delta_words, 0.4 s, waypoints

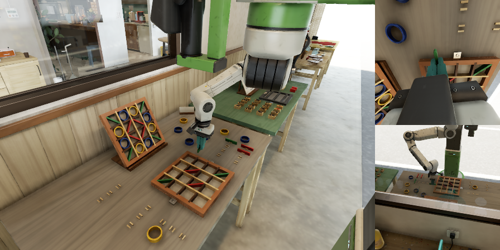R 74 579 788, -1 100 5, 88 3 -48, 6. Base. Camera 650, 1 51 86, 100 -2 0

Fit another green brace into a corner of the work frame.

R left 34 down 1 near 21 tipaway 1 ccw 22 tipright 1 close 6
